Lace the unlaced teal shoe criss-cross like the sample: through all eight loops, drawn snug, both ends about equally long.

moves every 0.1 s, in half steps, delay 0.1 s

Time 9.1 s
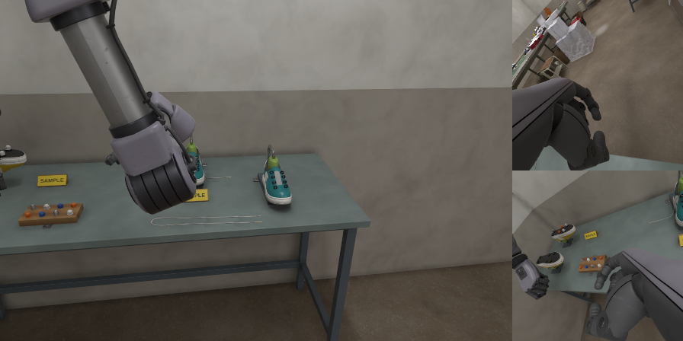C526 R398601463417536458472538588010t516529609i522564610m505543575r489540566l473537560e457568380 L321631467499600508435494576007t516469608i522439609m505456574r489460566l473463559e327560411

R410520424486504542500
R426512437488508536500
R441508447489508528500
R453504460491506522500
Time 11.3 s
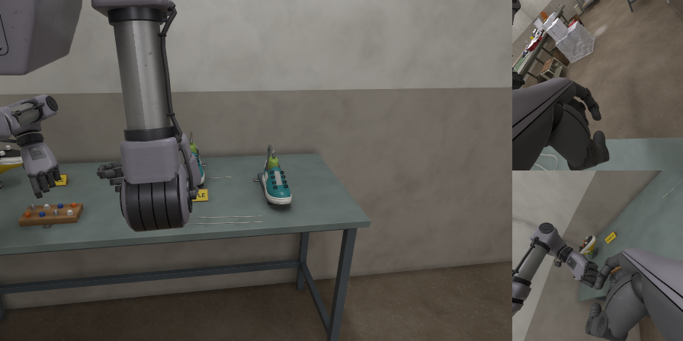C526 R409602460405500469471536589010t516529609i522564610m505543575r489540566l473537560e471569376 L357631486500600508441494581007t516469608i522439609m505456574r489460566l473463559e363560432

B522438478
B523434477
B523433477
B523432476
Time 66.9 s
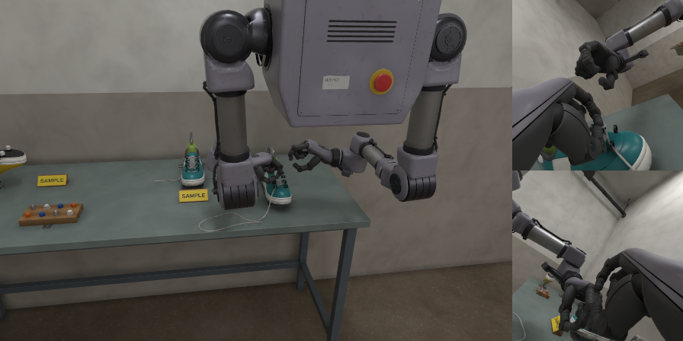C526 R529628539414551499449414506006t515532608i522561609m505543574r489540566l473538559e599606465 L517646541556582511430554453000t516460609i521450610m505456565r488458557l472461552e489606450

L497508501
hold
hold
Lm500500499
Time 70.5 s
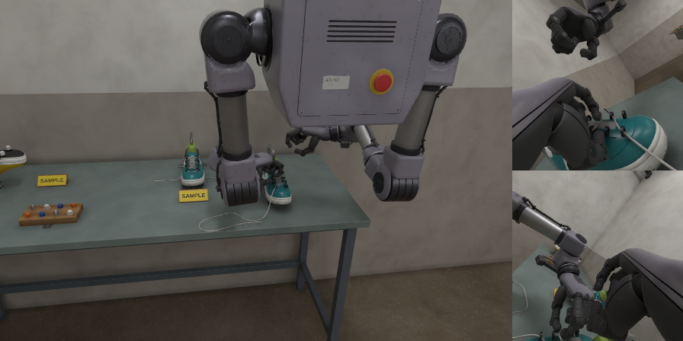C526 R529619545437577506424436511006t515532608i522561609m505543574r489540566l473538559e588606463 L517649548551583522427556460007t515469609i522438610m505457574r489460566l473463559e490605454

hold
L498498499
L496494499
L490486498501502498500
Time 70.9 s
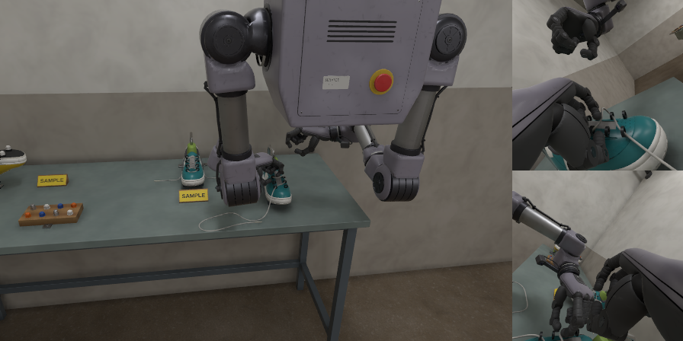C526 R529619545437577506424436511006t515532608i522561609m505543574r489540566l473538559e588606463 L516648548551583522427556460008t515470608i522437610m505457574r489460566l473463559e489606453

L482480502501502496500
L475482509505504493500
L472490521509508488500
L472498532510510485500
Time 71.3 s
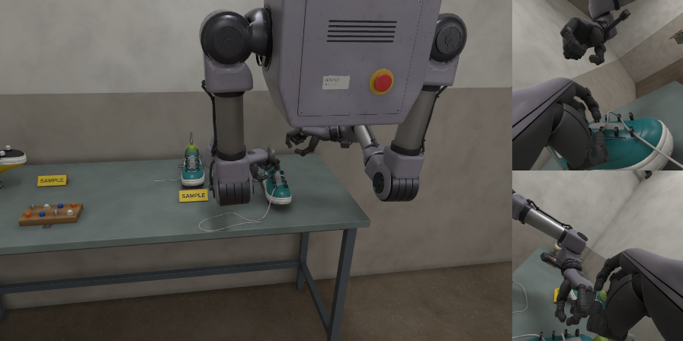C526 R529619545437577506424436511006t515532608i522561609m505543574r489540566l473538559e588606463 L512645550556579523429561464008t515470608i522437610m505457574r489460566l473463559e482606456

L473502535511508483500
L481502527508506486500
L490502513
hold
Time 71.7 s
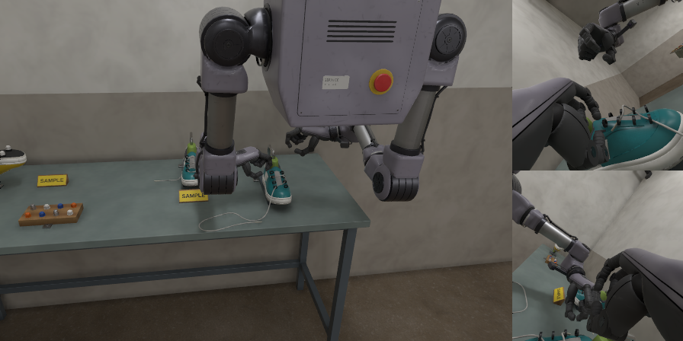C526 R529619545437577506424436511006t515532608i522561609m505543574r489540566l473538559e587606463 L508645555565572524434569471008t515470608i522437610m505457574r489460566l473463559e475604464

hold
L501500498
L506502496501500496500i500499500
L515506489501498492500
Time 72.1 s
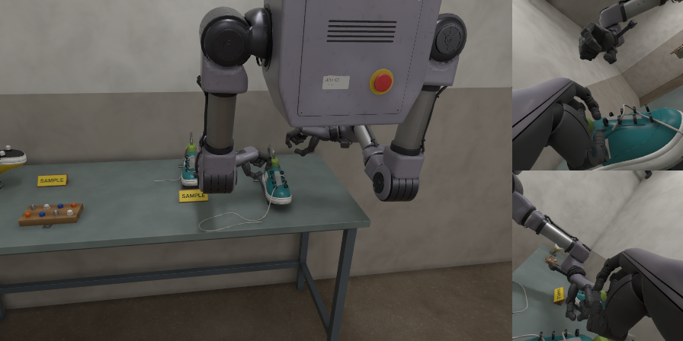C526 R529619545437577506424436511006t515532608i522561609m505543574r489540566l473538559e587606463 L509645555565572525434570471008t515470608i522437610m505457574r489460566l473463559e475604464

L520510487500496489500
L523514490500498489500
L520514499500498494500
L516512504
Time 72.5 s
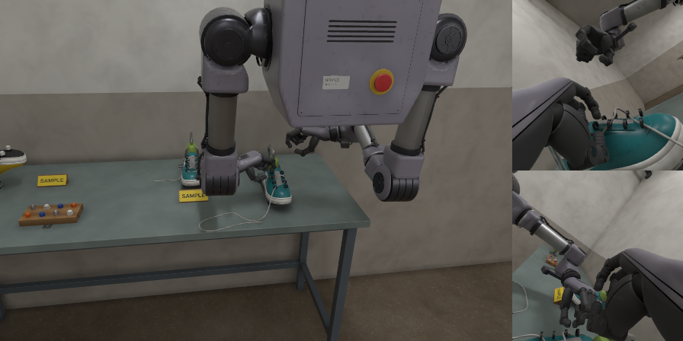C526 R529619545437577506424436511006t515532608i522561609m505543574r489540566l473538559e587606463 L513647553569567526440574470009t515470608i522436610m505457574r489460566l473463559e477604463

L512510503
L507508503
L506506502
hold
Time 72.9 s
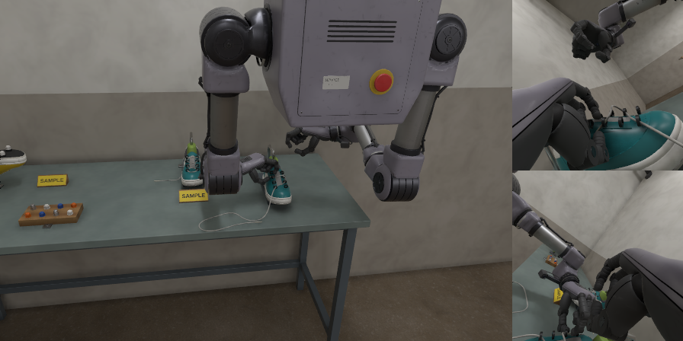C526 R529619545437577506424436511006t515532608i522561609m505543574r489540566l473538559e587606463 L515649554569567526440574470008t516470608i522436610m505457574r489460566l473463559e478604464

Lt500501501
L502500501
hold
Lt500498501i500504500
Lt500496501i500505500
Li500505500
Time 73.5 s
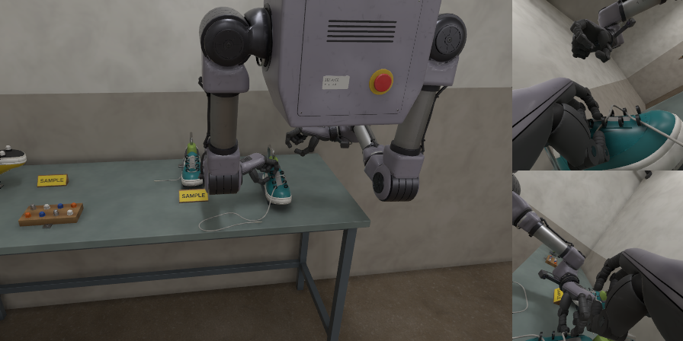C526 R529619545437577506424436511006t515532608i522561609m505543574r489540566l473538559e587606463 L515649554569567526439574470006t516469608i522439610m505457574r489460566l473463559e478604464

Li500505500
Lt500497500i500505500
Li500505500
Lt500497500i500505500
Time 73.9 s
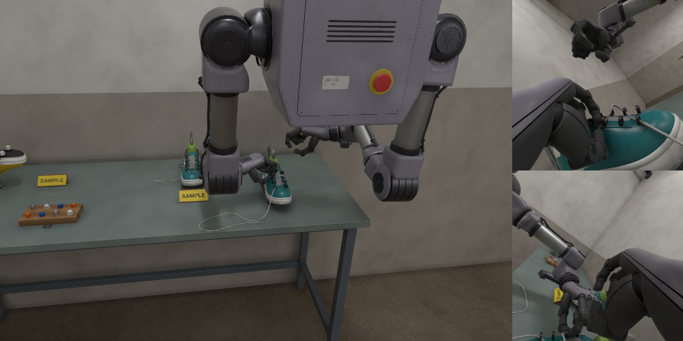C526 R529619545437577506424436511006t515532608i522561609m505543574r489540566l473538559e588606463 L515649554569567526439574470000t516466608i522445610m505457574r489460566l473463559e478604464

Lt500497500i500505499
Lt500496500
Li500500499
Lt500499500i500502499
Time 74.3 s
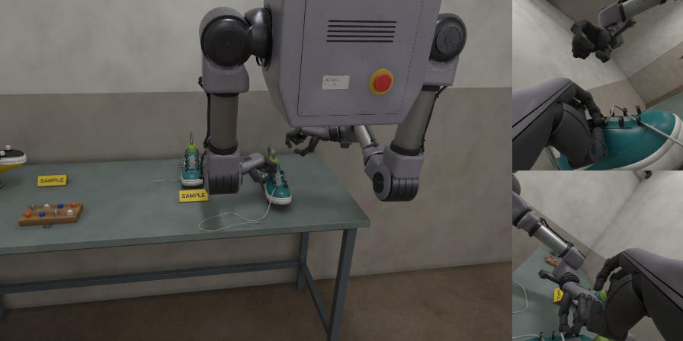C526 R529619545437577506424436511006t515532608i522561609m505543574r489540566l473538559e588606463 L515649554569567526440574470000t516463608i521448610m505457574r489460566l473463559e478604464

Lt500498498i499505497m500500498r500499498l500500498
Lt500497498i499507496m500500497r500500497
Li500506497m500500497l500500497
Lt501496499m500500497r500500497
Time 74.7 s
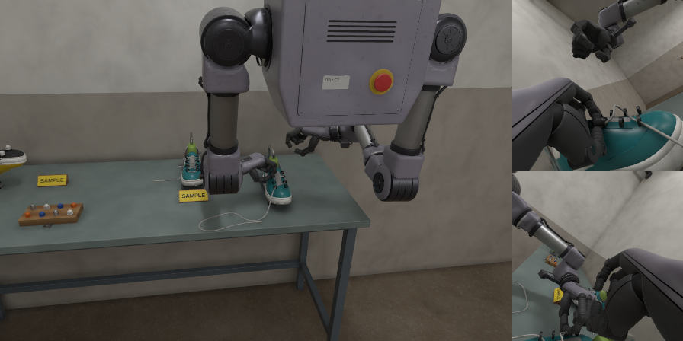C526 R529619545437577506424436511006t515532608i522561609m505543574r489540566l473538559e588606463 L515649554569567526440574470000t515463607i521450608m505457571r489460563l473462557e478604464

Lm500500497r500500497l500500498
Lm500500497l500500498
Lm500500497r500500497l500500498
hold
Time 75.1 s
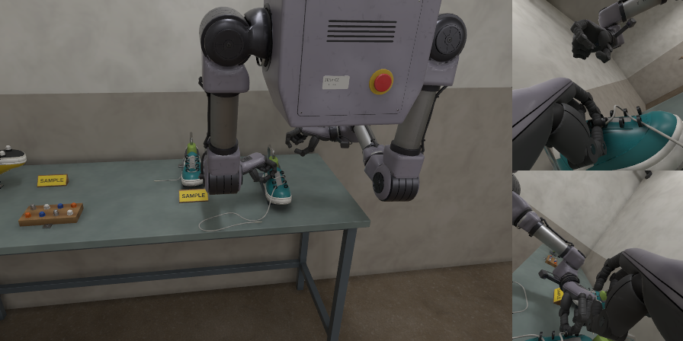C526 R529619545437577506424436511006t515532608i522561609m505543574r489540566l473538559e588606463 L515649554569567526440574470000t516463607i521450609m505457568r489460560l473462555e478604464

L501502498506496500500m500500497r500499497l500499498
L498500495518486498500
L496498494527480498500
L494498493529476496500m500499498r500499499l500499498
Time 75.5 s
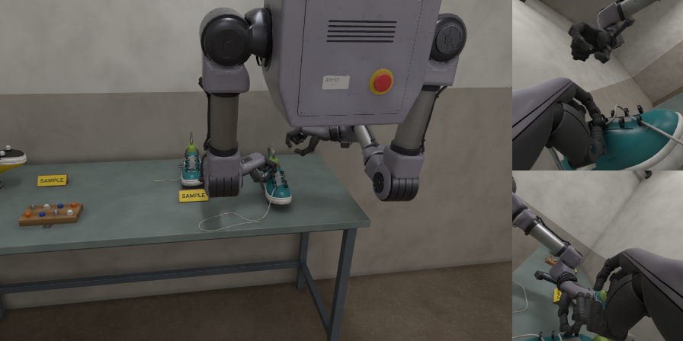C526 R530619545437577506424436511006t515532608i522561609m505543574r489540566l473538559e588606463 L515648554567563539443577474000t516462607i521450609m505457565r488459557l473462553e478605459

R497506501506498507500 L493496497529478496500
R495514502515496517500 L493494497527480498500m500499498r500499499
R494522504519496523500 L488486502520486497500r500499499l500499499
R496522505522496526500 L484474507513496494500
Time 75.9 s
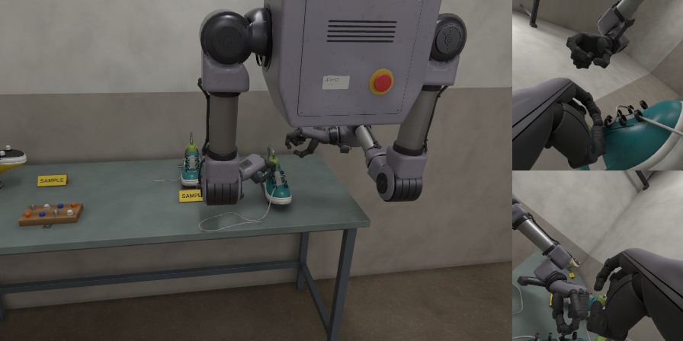C526 R528621546429570511430429504006t515532608i522561609m505543574r489540566l473538559e591606463 L513646554562553558448583480000t516462607i521450609m505455563r488458556l472461551e478606452

R495522507521496528500 L487464510508508490500
R493522508521496528500 L498466510504520484500t500495498i499506497
R493524506522496526500 L509472506502528479500
R493524506522496526500 L513474505500530478500
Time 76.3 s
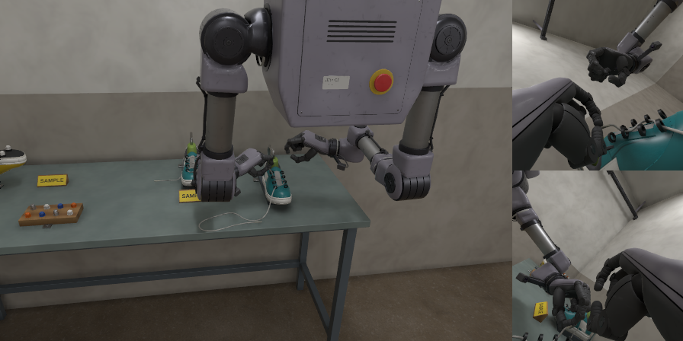C526 R526626547417552518446417489006t515532608i522561609m505543574r489540566l473538559e596606467 L513639556573544552455589490000t515462608i521450609m505455563r488457556l472460550e474605459

R495522507522494526500 L516476504499530480500
R495524507522494526500 L517476505501532481500
R493522508522496526500 L517476507501532481500
R491524507522496526500 L517476507500532478500
